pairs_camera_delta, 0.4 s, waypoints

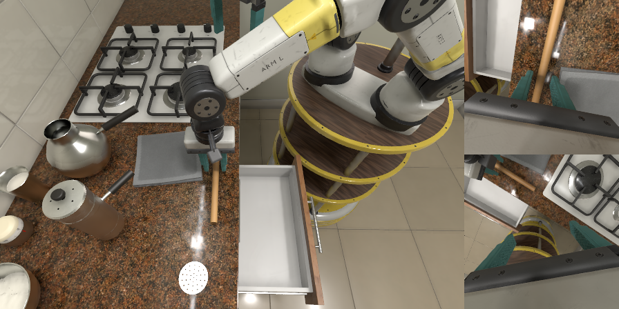R 9 -282 554, 2 53 84, -69 -60 40, 110. L -47 31 635, 2 54 84, -100 1 2, 36. Camera 881, -2 -54 -84

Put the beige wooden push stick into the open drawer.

R: position x=+1 y=+0 z=-1 rotation rx=+0.0 ry=-0.1 rz=+0.0 | L: position x=+1 y=+17 z=+27 rotation rx=+0.0 ry=-0.1 rz=+0.0
